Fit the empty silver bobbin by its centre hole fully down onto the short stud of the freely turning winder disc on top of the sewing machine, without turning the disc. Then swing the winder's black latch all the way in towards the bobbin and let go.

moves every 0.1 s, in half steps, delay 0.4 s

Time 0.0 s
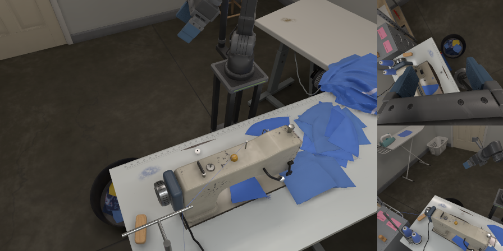C551 R496615432436576493492502600094

hold
R499510496
R500526492500498500500
R500552482
R500576473500496502500
R499594467500494502500
R501602465500494502500
R501604465500496502500
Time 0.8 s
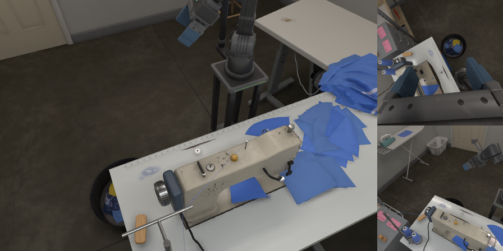C551 R496619431436576492491503600094

R503604467500494502466
R506606470500494500500
R509608476500494500500
R512608481500494502500
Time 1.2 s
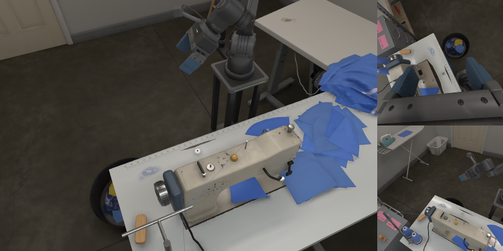C551 R496639424435575491488502599094

R515608485
R518608490500496500500
R522608495500494500500
R524608497500494500500
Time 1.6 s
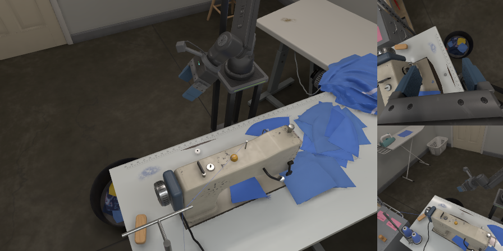C551 R497662418435575488484501599075

R524608499500496502500
R520608500500496502500
R516608499500496500500
R508608498498496498500
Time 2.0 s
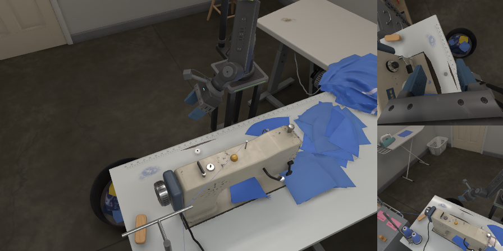C551 R501685416434574487480500598060

R502608500498496500500
R498594498
R497572497
R498546498
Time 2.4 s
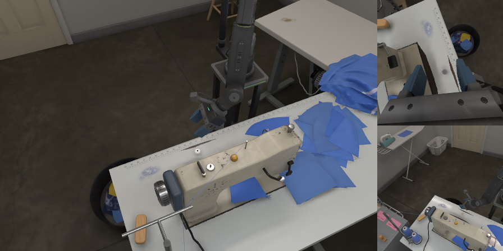C551 R505709415434574485478500597060

R498522498
R498508498
hold
hold
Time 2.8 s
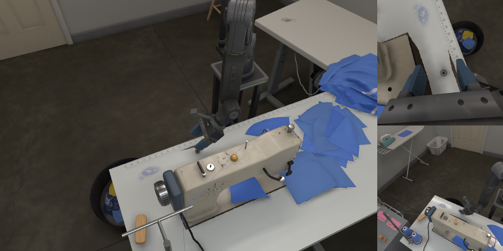C551 R505727415434573484476500597060

R500502500500498500480
R502514502
R504530501
R502544500
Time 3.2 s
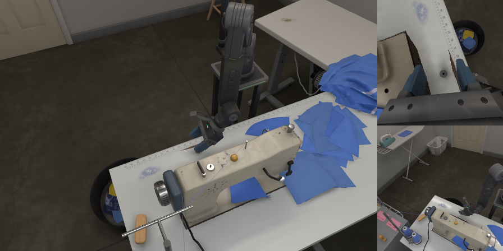C551 R505729415434573484476500597060

R500548500
R494542501
R491530498
R493514497
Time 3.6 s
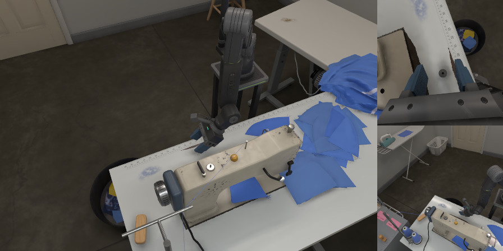C551 R505733415434573483475500597050

R498504498
hold
R500500500500500500460
hold
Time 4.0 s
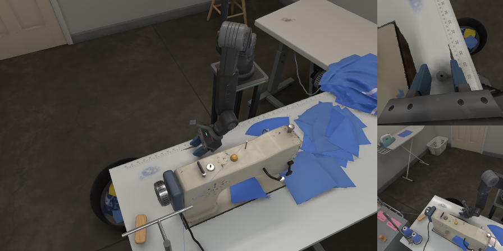C551 R504741415434573483475500597040

hold
hold
hold
hold
hold
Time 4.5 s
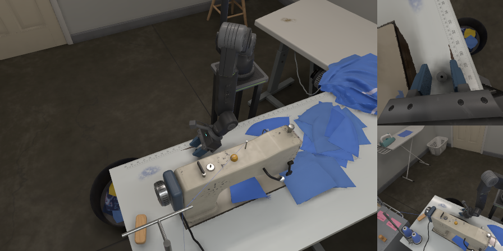C551 R504742415434573483475500597034

hold
R500484500
R500464500
R501438496500498500500
R502416491500494500500
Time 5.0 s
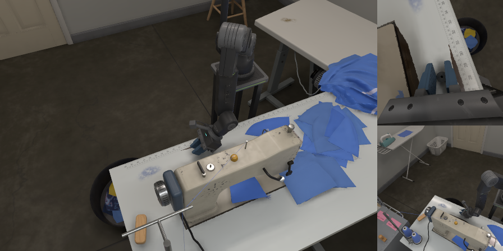C551 R504742415434573483475500597020

R503402483500488500500
R506398478502482500500
R507396474500478500500
R508396472500478500500
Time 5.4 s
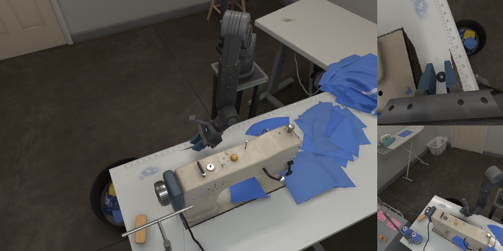C551 R504732414434573482474500597020

R509398467500476500500
R512400459500474500500
R515406448500472502500
R523414436500468502500
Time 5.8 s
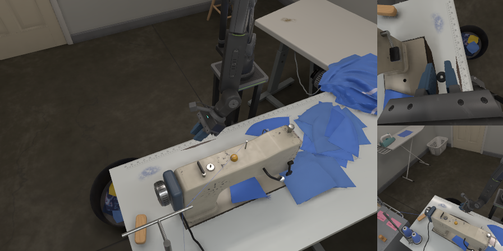C551 R505710409438573474461500592020

R529428422500464500500
R532444411500464500500
R537462404500464500500
R539476404500464500500
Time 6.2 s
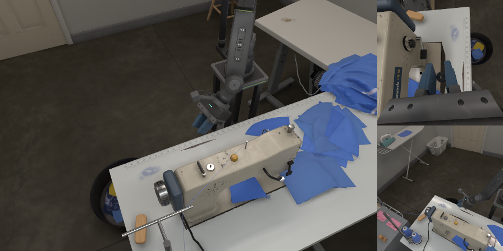C551 R508689400444573462444500583020

R532486422500470500500
R523492444498480500500
R513496466498488500500
R507498484
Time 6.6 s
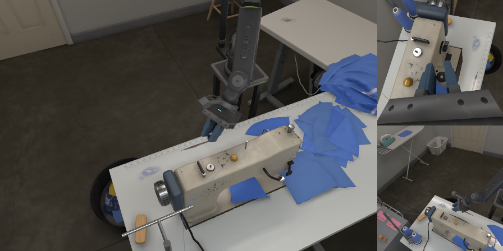C551 R515678381456574449424500565020

R503498495500498500500
R500500500
hold
hold
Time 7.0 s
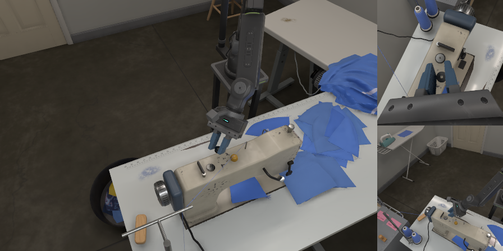C551 R520677370463573443416500555020

R491504488
R482506473
R474506463
R473506461
R480510472
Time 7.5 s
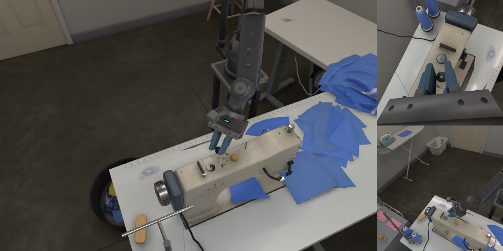C551 R520676370463573443416500554020

R489512486
R497512495
R500512498
R500514500
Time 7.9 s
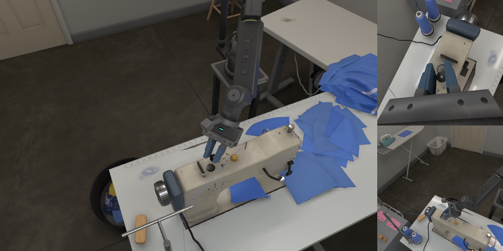C551 R515678363464574443416500554020

R500516500
R500518500
R500516500
R500510500
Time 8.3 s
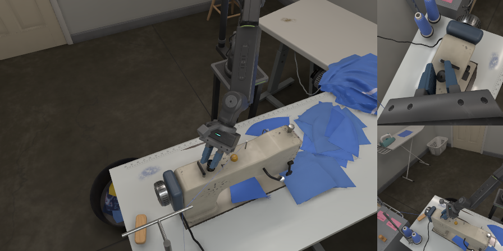C551 R514681361463573443416500554020

hold
hold
R500502500500500500510
R500502500500500500505
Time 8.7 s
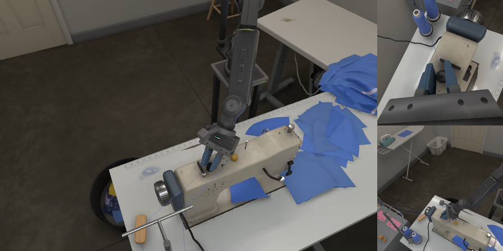C551 R514684361463573443416500554020

hold
hold
hold
R500500500
hold
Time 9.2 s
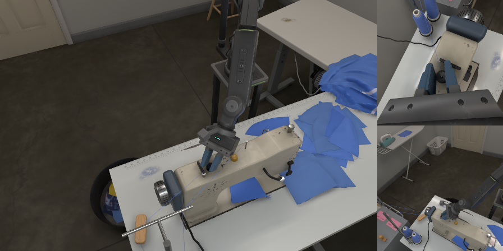C551 R514684361463573443416500554020

hold
R500486500
R498474500500500500475
R487468499
R473470498
R458482495
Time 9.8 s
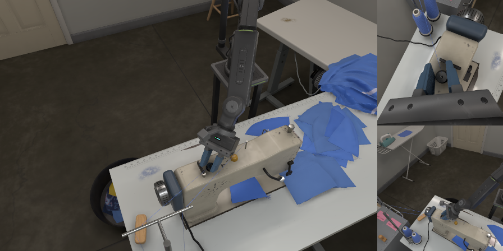C551 R514684361463573443416500554025

R447496493
R454510495
R465518497
R484524499
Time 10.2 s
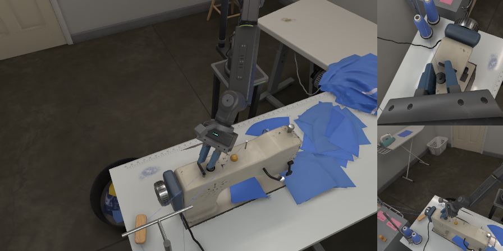C551 R511679360463573443416500554016

R496522501
R502514502
R502506500
hold
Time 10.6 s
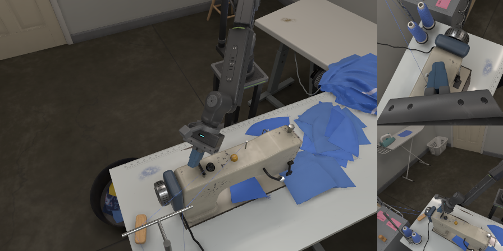C551 R502680359463573443416500554000

R500500500
hold
R505500503
R512500508
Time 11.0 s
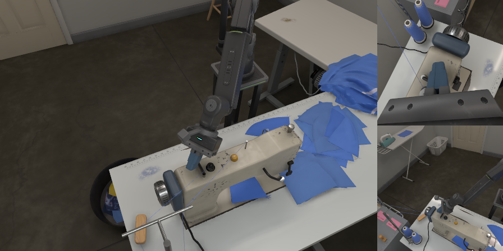C551 R501683360463573443416500554000

R514500509
R514500509
R514500507
R513500505
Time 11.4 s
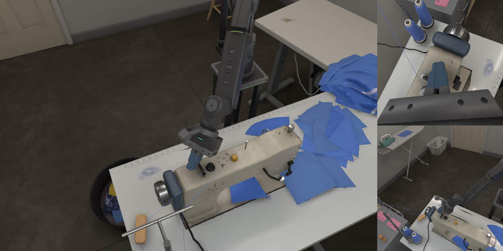C551 R502683360463573443416500554000

hold
hold
R502502502
hold
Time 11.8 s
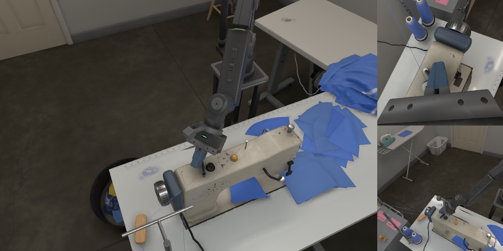C551 R505683362463573443416500554000

hold
R496490501
R495474503502500500540
R503450514500500500540
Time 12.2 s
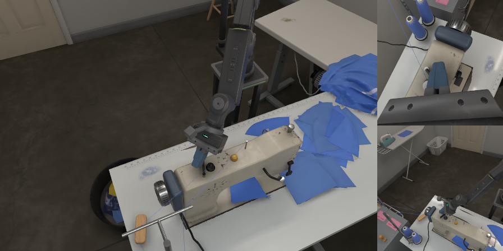C551 R505683362463573443416500554000

R518434529500500500540
R532428544500500500540
R540432555500500500540
R538440553500500500540
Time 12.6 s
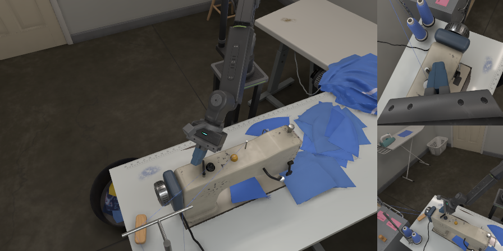C551 R505679362463573443416500554000

R532452544502500500540
R520468528502500500540
R512482516500500500540
R505494505500500500540
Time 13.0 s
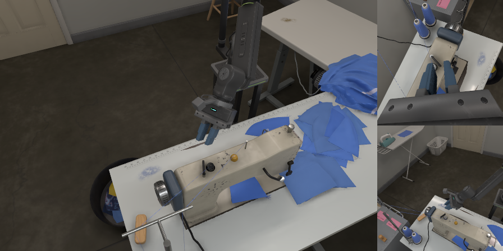C551 R512664372463573442416500554022

R500498502500500500540
hold
hold
hold
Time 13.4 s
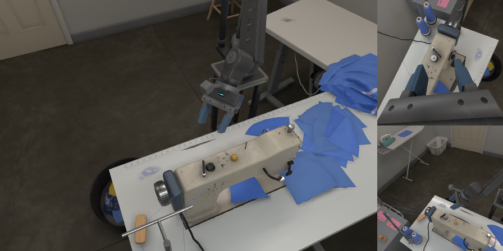C551 R516658378463573443416500554058

hold
hold
hold
hold
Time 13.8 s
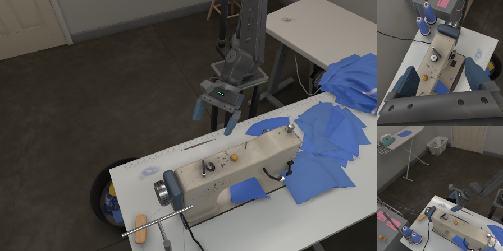C551 R516658378463573443416500554093

hold
hold
hold
hold
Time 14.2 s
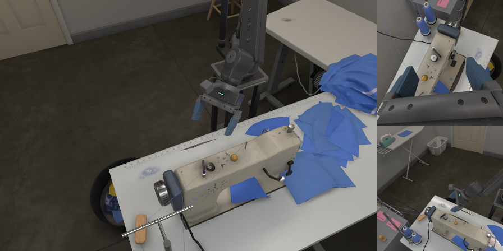C551 R516658378463573443416500554093

hold
hold
hold
hold
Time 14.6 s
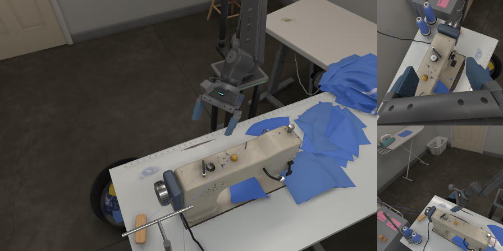C551 R516658378463573443416500554093

done
